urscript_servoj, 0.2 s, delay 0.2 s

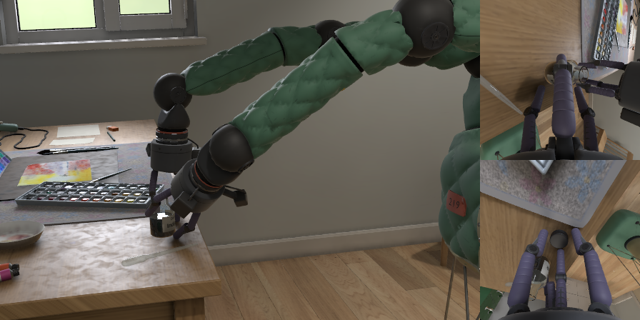R joints -2 80 -2 33 -22 67 -132, 767 -136 18, 8 0 -100, -62 -79 -5, 44. L joints -2 65 12 55 48 30 -9, 776 -36 41, 41 -65 -65, 34 -55 76, 64. Torso joints 141. Camera 856 1099 420, -18 -95 -24, -98 20 -3
servoj([-0.0432, 1.3941, -0.0380, 0.5724, -0.3885, 1.1643, -2.3025]) # right
rq_move(144) # right
servoj([-0.0355, 1.1270, 0.2044, 0.9656, 0.8295, 0.5259, -0.1522]) # left
rq_move(95) # left
set_torso([0.141])

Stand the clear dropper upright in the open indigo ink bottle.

servoj([-0.0474, 1.3596, -0.0270, 0.6040, -0.3901, 1.1580, -2.2951]) # right
servoj([-0.0180, 1.0461, 0.2365, 1.0316, 0.8552, 0.5242, -0.1960]) # left
